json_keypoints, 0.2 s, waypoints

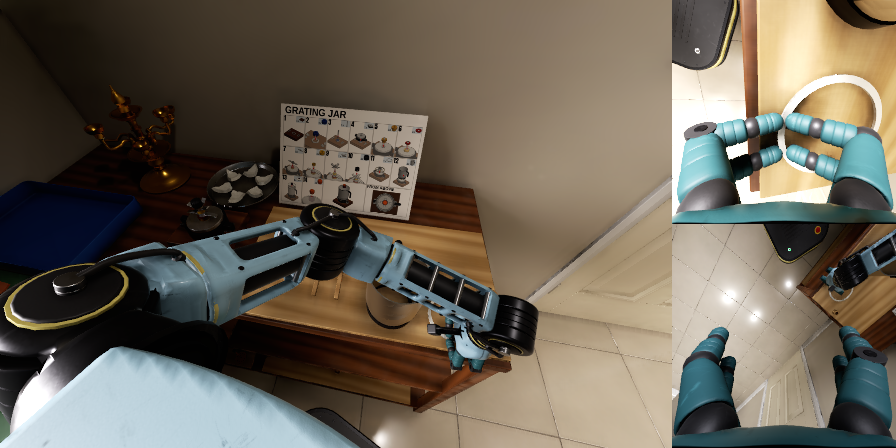R 365 -300 480, 0 0 -100, 48 88 0, 112, tips 19 -66 131, 19 66 131, -19 66 131, -19 -66 131. L 425 -74 4, 19 10 -98, 87 44 21, 1, tips 19 9 108, 19 -8 107, -19 -9 107, -19 10 108. Base. Head 33 49. Camera 118 40 618, 55 36 -75, 54 -84 0
{"right": {"points": [365.0, -300.0, 600.1, 333.7, -357.8, 480.0, 397.0, -242.3, 480.2], "thumb": [18.6, -65.9, 131.2], "index": [18.6, 65.7, 131.2], "middle": [-18.6, 65.8, 131.2], "ring": [-18.6, -65.7, 131.2]}, "left": {"points": [402.4, -85.8, 121.0, 434.0, -69.5, 5.9, 415.8, -78.7, 1.5], "thumb": [18.6, 8.8, 107.6], "index": [18.6, -8.3, 107.1], "middle": [-18.6, -8.9, 107.0], "ring": [-18.6, 10.0, 108.4]}, "base": [0.0, 0.0, 0.000], "head": [0.573, 0.851]}

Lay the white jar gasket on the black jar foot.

{"right": {"points": [365.1, -299.9, 600.2, 333.6, -357.7, 480.2, 397.0, -242.3, 480.2], "middle": [-18.6, 65.7, 131.2]}, "left": {"points": [402.7, -85.2, 120.0, 434.0, -68.9, 4.8, 416.5, -77.8, 0.6], "thumb": [18.6, 7.2, 107.7], "index": [18.6, -6.7, 106.2], "middle": [-18.6, -6.9, 107.1], "ring": [-18.6, 6.6, 106.0]}, "base": [0.1, -0.2, 0.000]}
